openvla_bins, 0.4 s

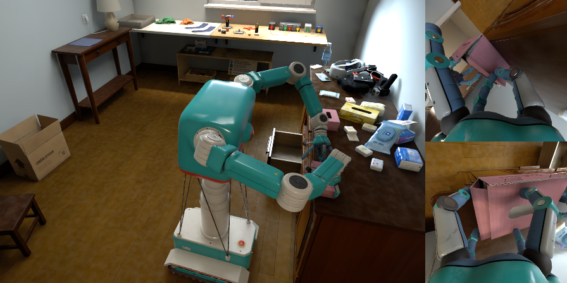R 491 190 1229, 10 56 82, 87 -46 20, 101, tips 0 -56 123, 56 0 123, 0 59 123, -56 0 123. L 538 95 1379, -5 94 -33, 3 33 94, 0, tips 0 6 122, 94 0 110, 0 -6 123, -58 0 123. Base. Camera 924, 0 -82 -58

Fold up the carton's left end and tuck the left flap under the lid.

128 128 128 128 128 128 173 128 128 128 127 128 128 128 127 130 128 128 128 128 128 128 128 128 128 1 128 128 128 128 128 128 128 128 128 128 128 128 128 128 128
